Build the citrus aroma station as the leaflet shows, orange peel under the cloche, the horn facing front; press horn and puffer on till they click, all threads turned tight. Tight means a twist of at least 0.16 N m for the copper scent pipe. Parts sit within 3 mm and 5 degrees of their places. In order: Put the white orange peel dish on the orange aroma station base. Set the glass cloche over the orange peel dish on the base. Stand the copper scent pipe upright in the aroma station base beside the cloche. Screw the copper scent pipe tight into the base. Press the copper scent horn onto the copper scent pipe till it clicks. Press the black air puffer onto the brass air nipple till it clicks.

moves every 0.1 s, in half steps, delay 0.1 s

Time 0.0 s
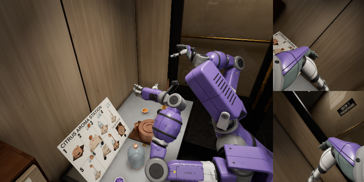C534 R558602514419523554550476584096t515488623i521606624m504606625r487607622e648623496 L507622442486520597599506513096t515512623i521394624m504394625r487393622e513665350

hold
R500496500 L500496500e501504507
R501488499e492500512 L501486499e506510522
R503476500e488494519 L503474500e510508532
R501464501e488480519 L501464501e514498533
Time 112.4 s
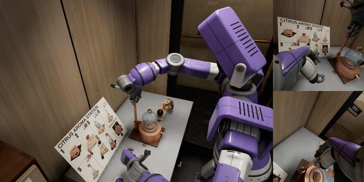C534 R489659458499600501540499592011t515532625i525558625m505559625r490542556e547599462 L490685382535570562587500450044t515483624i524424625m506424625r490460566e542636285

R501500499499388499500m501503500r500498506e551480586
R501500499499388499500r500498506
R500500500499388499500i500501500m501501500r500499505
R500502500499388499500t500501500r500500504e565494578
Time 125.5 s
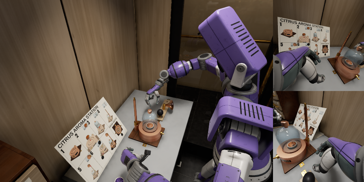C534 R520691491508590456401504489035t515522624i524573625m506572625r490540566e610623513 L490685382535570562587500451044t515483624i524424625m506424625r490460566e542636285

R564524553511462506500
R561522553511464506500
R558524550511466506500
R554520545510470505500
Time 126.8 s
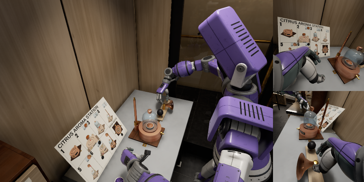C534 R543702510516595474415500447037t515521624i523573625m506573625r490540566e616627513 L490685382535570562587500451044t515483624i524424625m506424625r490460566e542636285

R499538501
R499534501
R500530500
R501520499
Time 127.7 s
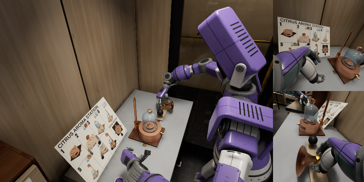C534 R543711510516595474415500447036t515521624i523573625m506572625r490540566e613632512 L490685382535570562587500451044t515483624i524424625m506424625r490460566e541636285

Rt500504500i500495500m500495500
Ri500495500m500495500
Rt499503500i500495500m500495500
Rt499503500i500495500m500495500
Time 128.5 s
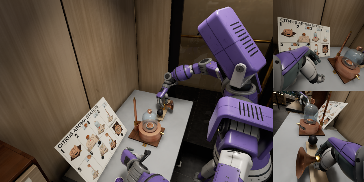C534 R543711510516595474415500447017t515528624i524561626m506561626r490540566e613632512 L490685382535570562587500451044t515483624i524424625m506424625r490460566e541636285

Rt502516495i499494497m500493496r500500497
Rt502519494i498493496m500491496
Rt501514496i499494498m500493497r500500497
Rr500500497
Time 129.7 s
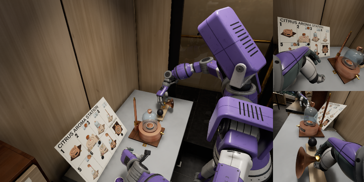C534 R543706510516595474415500447015t515530624i524560625m507560625r490541557e615629513 L490685382535570562587500450044t515483624i524424625m506424625r490460566e541636285

R470444473t502517495i498491497m499491496r500501499
R457434458499500499500t502519493i498490496m499490495r500501499e484472503
R447426451t502519494
R440420446499500499500
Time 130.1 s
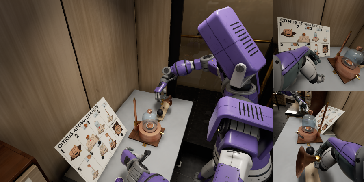C534 R537694505517595474415501447014t515530624i524560625m506560625r490542556e614625514 L490685382535570562587500451044t515483624i524424625m506424625r490460566e541636285

R442420445497500497500m500490496
R439416442
R441418443499500499500
R441418443499500499500e449468492
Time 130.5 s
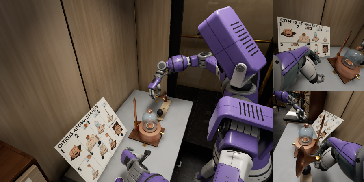C534 R525677493518595473415501447014t515530624i524560625m506560625r490543556e607620513 L490685382535570562587500451044t515483624i524424625m506424625r490460566e542636285

R442420445499500499500e445464490
R442420445499500499500
R442420445
R442416445499500499500
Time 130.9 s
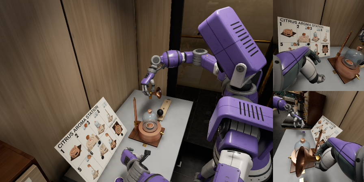C534 R513661481520594472415502447014t515530624i524560625m506560625r490543556e596613511 L490685382535570562587500450044t515483624i524424625m506424625r490460566e541636285

R442420445
R442426445499500499500
R443436446e437462463
R447458451499500499500
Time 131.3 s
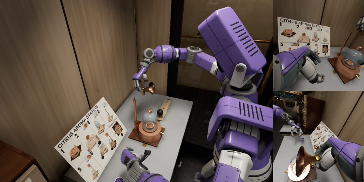C534 R501644470521594472415503447014t515530624i524560625m506560625r490543556e583607505 L490685382535570562587500451044t515483624i524424625m506424625r490460566e541636285

R454482455
R461506463499502499500
R468512470
R481510482500500500500
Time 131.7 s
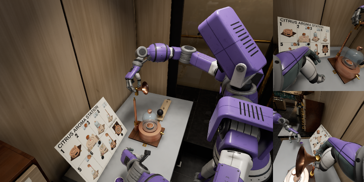C534 R491639460522593471415504447014t515530624i524560625m506560625r490543556e572603498 L490685382535570562587500451044t515483624i524424625m506424625r490460566e542636285

hold
hold
hold
R497506503500502497500
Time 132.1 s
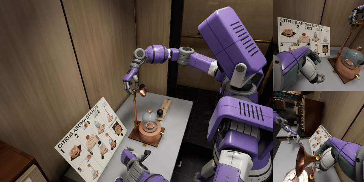C534 R489640458522593471415504447014t515530624i524560625m506560625r490543556e570604496 L490685382535570562587500451044t515483624i524424625m506424625r490460566e542636285

R494510503499502496500
R496514501
R499512501499500499500
R500514500
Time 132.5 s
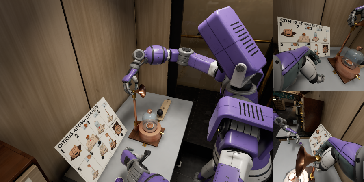C534 R488642458523593470415505448014t515530624i524560625m506560625r490543556e569605495 L490685382535570562587500451044t515483624i524424625m506424625r490460566e542636285

R500512500
R500508500
hold
hold
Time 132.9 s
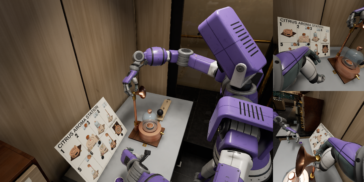C534 R488644458524592470415505448014t515530624i524560625m506560625r490543556e569606495 L490685382535570562587500451044t515483624i524424625m506424625r490460566e542636285

R500506500
R500512500
R500516500
R500512500
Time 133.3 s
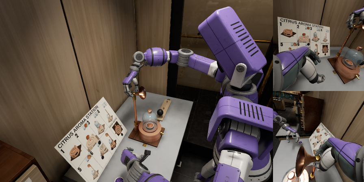C534 R488646458524592470415505448014t515530624i524560625m506560625r490543556e569607496 L490685382535570562587500451044t515483624i524424625m506424625r490460566e542636285

R500512500
hold
hold
R501516501t502529488i497486494m499486493
R501520501t503534485i497484493m499484492
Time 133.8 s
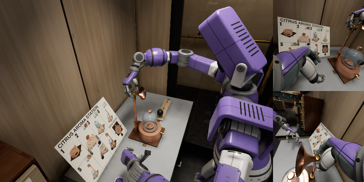C534 R488646458523592470415505448014t516530624i524559625m506560625r490543556e569607496 L490685382535570562587500451044t515483624i524424625m506424625r490460566e542636285

R501524501t503535484i497482493m499482492
R501528501
R501530501t504535484m499482491
R501532501
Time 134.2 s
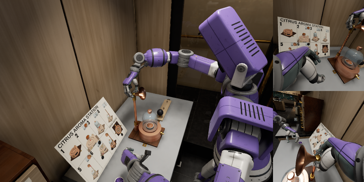C534 R488646458523592469414504448013t516531623i524559625m505560625r490543556e569608496 L491685382535570562587500451044t515483624i524424625m506424625r490460566e542636285

R499532501
hold
hold
R500528500
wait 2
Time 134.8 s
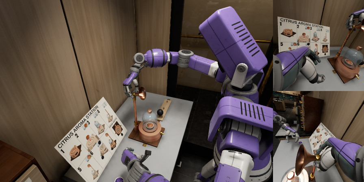C534 R488647458523592469415504448011t516532623i525559625m501556623r490543556e569608496 L491685382535570562587500451044t515483624i524424625m506424625r490460566e542636285

R500518500t503532486i496483493m504487494r500501500e500498500
R500508500t503529488i496485494m504488495e499492499
R499498499t502526490i496486495m504489495e499492499
R500490497t500524491e499492499
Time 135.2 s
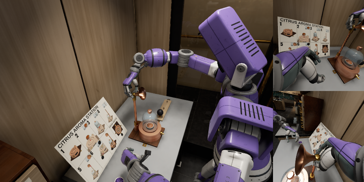C534 R488647459523593470415504448012t518532623i525560625m504557624r490543556e569607496 L490685382535570562587500451044t515483624i524424625m506424625r490460566e542636285

R502490496t500523491i497486495m501489494
Rt500523492i497487495
Rt500523492
Rt500522492i497488496
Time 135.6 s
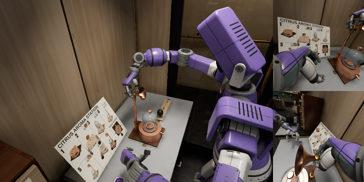C534 R488647459523593471415505448013t517531624i525561626m506558625r490544556e569607496 L490685382535570562587500451044t515483624i524424625m506424625r490460566e541636285

Rt500517495i498491497m500491496
Rt500506499i499497499m500497499
R500496497t500499500i500501500m500501500
Ri500501500
R500500497t501498500i500501500m500502500
Rt501498500i500502500m500502500
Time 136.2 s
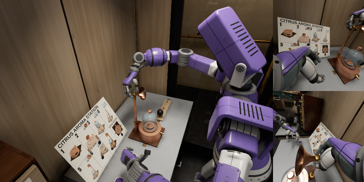C534 R488646458523593470415505448017t517529624i525563626m505560626r490544556e569606496 L490684382535570562587500451044t515483624i524424625m506424625r490460566e542636285

Rt500495500i500506500m500507500r500499501
Rt499491499i500509499m501512499r500498505
Rt498494500m501509500r500499505
Rt499498500i499504500r500499505
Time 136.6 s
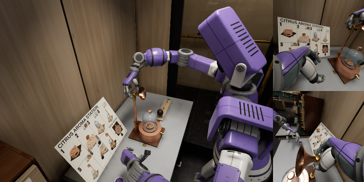C534 R488646458524592470415505448029t517524624i524568626m506567625r490542558e569607496 L490685382535570562587500451044t515483624i524424625m506424625r490460566e542636285

Rr500499505
R500498503t499498500i500503500m500503500r500499504
R498484504t499495500i500505500m500505500r500499503
R495468510t499498500i500502500m500502500
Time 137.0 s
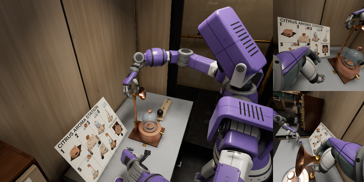C534 R488646458524592470415505448036t516521624i524573626m506573626r490541564e569607496 L490685382535570562587500451044t515483624i524424625m506424625r490460566e542636285

R499464523497506500500t500494500i500506500m500506500
R504478540493512498500t500490500i500510500m500510500
R516520556489520499500t500490500
R525560561487524501500
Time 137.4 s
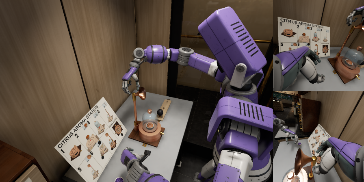C534 R488640463523592467413504452051t515514624i524580626m506580626r490540566e570605496 L490685382535570562587500451044t515483624i524424625m506424625r490460566e542636285

R534584564486528499500e567546547
R537582558486528499500e567542542
R544584555486528499500e575544538
R553580549484528501500e579542534
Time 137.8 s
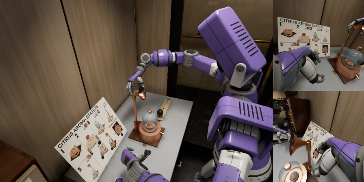C534 R494654475515588455405501469063t515508624i524586626m506585626r490540566e582613505 L490685382535570562587500451044t515483624i524424625m506424625r490460566e541636285

R560578545484530501500
R569576540486530499500
R573572533486528499500
R578572529484528501500
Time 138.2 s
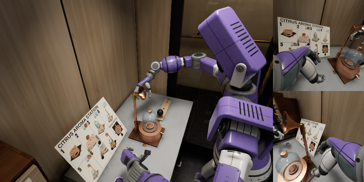C534 R503669483506583445401498487063t515508624i524586626m506586626r490540566e600621512 L490685382535570562587500451044t515483624i524424625m506424625r490460566e542636285

R581568524484526501500
R582566522486526499500
R580564522486526499500
R571558519489524499500
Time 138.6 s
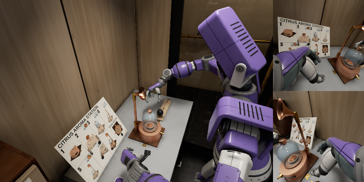C534 R521685490492576436400498509063t515508624i524586626m506586626r490540566e619626513 L490685382535570562587500451044t515483624i524424625m506424625r490460566e541636285

R559548514492520500500
R541532509494512500500
R520516504494506500500
R507506502
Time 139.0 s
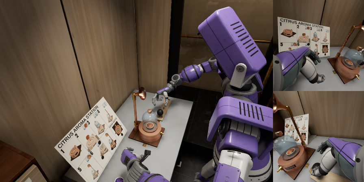C534 R533694493483572432403499523063t515508624i524586626m506586626r490540566e630627513 L490685382535570562587500451044t515483624i524424625m506424625r490460566e542636285

R499502501500500500500
R499500501
hold
hold
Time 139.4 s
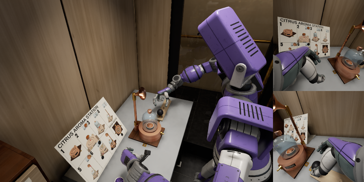C534 R534695493482571432403500524063t515508624i524586626m506586626r490540566e631628512 L490685382535570562587500451044t515483624i524424625m506424625r490460566e541636285

hold
R499520496
R498540489
R496548487
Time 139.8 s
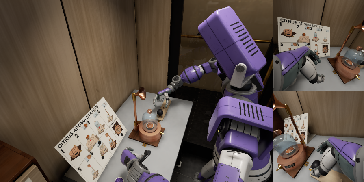C534 R534696493483571432403500524063t515508624i524586626m506586626r490540566e630628512 L490685382535570562587500451044t515483624i524424625m506424625r490460566e541636285

R498546489e490534492
R498542489e493536490
R499536490e496532490
R499520496e497518494
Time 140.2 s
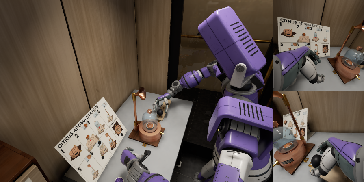C534 R533707490483571432403500524063t515508624i524586626m506586626r490540566e628635511 L490685382535570562587500451044t515483624i524424625m506424625r490460566e542636285

Re500508497
hold
Rt500504500i500498500m500497500
Rt500510500i500492500m500491500
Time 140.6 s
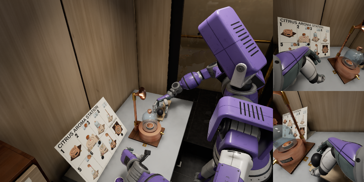C534 R533708490483571432403499524063t515508624i524586626m506585626r490540566e628638510 L490685382535570562587500451044t515483624i524424625m506424625r490460566e542636285

Rt500513500i500488500m500488500
Rt500512500i500488500m500488500
Rt500502500i500499500m500498500
Rt501511498i499497499m500495498r500500499
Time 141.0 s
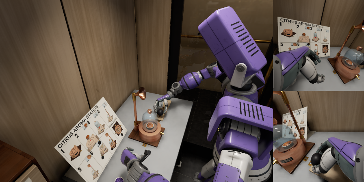C534 R533709489483571432403500524043t515518625i524575626m506576626r490540566e628638510 L490685382535570562587500451044t515483624i524424625m506424625r490460566e542636285

Rt502523495i499492498m499490496r500500497
Rt502527492i499488497m499487495
Rt502525493m500487496r500500497
Rt502528492i498485497m500484495r500500497
hold
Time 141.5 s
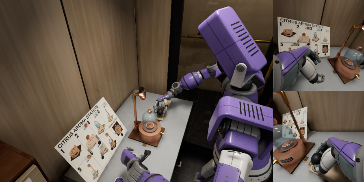C534 R533709489483571432403500524040t515520624i524575625m506575625r490540562e628638510 L490685382535570562587500451044t515483624i524424625m506424625r490460566e542636285

Rr500500497
hold
R500498500i499486497r500501497
R500484500
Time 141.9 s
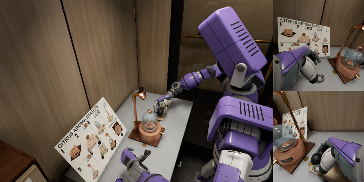C534 R533709489483571432403500524040t515520624i524574625m506575625r490540559e628638510 L490685382535570562587500451044t515483624i524424625m506424625r490460566e542636285

R500470500
R502464493504498502500r500501499
R504468483510494505500
R509480471517488509500
